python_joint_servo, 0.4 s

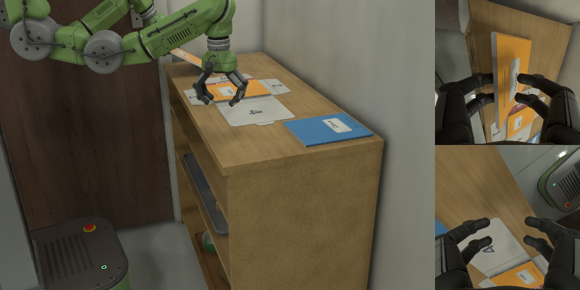R joints 20 0 61 53 117 151 -40, 512 -354 75, 0 0 -100, -73 68 0, 55, tips 18 -35 135, 18 35 135, -18 36 136, -18 -36 136. L joints 3 -16 55 81 151 110 -47, 577 197 90, 50 -8 -86, 85 -15 50, 27, tips 18 22 130, 18 -21 130, -18 -21 130, -18 20 130. Torso joints 649. Base. Camera 10 -1480 545, 35 83 -44, 91 -42 -5
right.servo_j([0.349, 0.000, 1.064, 0.922, 2.045, 2.638, -0.696])
right.gripper.move(0.055)
right.move_thumb(0.018, -0.035, 0.135)
right.move_index(0.018, 0.035, 0.135)
right.move_middle(-0.018, 0.036, 0.136)
right.move_ring(-0.018, -0.036, 0.136)
left.servo_j([0.055, -0.275, 0.959, 1.413, 2.630, 1.921, -0.817])
left.gripper.move(0.027)
left.move_thumb(0.018, 0.022, 0.130)
left.move_index(0.018, -0.021, 0.130)
left.move_middle(-0.018, -0.021, 0.130)
left.move_ring(-0.018, 0.020, 0.130)
torso.move(0.649)
base.move(0.000, 0.000, 0.000)

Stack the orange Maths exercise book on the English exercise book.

right.move_thumb(0.018, -0.036, 0.136)
right.move_middle(-0.018, 0.035, 0.136)
left.servo_j([0.043, -0.180, 0.993, 1.336, 2.585, 1.996, -0.840])
left.gripper.move(0.013)
left.move_thumb(0.018, 0.014, 0.128)
left.move_index(0.018, -0.013, 0.127)
left.move_middle(-0.018, -0.013, 0.127)
left.move_ring(-0.018, 0.012, 0.127)
